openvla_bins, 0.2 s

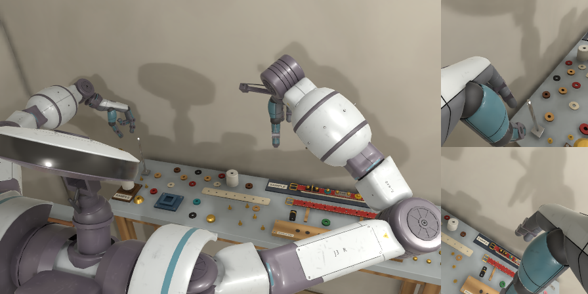R 180 -56 1176, 7 82 56, 29 -56 78, 119, tips 21 -14 152, 30 130 154, 6 130 155. L -412 -68 1705, 23 90 36, -76 40 -52, 17, tips 21 -32 154, 23 -84 155, 9 -54 93. Camera 1934, -7 -82 -57

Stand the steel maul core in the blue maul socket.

128 128 128 128 128 128 255 128 128 128 128 128 128 128 128 128 133 141 159 128 128 128 37 128 128 128 128 128 128 128 128 128
